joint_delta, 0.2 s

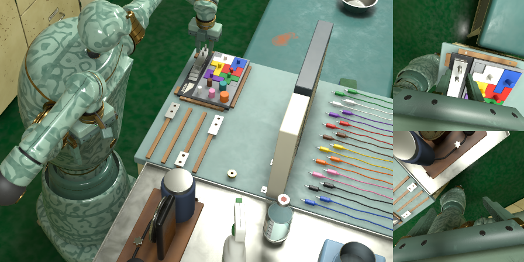R joints 170 67 -98 122 -110 162 -163, 296 -299 267, 0 0 -100, -37 -93 0, 110. L joints 140 96 -106 135 -129 134 -98, 344 397 52, 0 1 -100, 100 1 0, 35. Torso joints 192. Base. Camera 830 -1051 1359, -22 62 -75, 93 35 2

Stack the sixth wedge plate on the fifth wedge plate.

R500500499500500500499500 L509444514492544494552504 B500500500
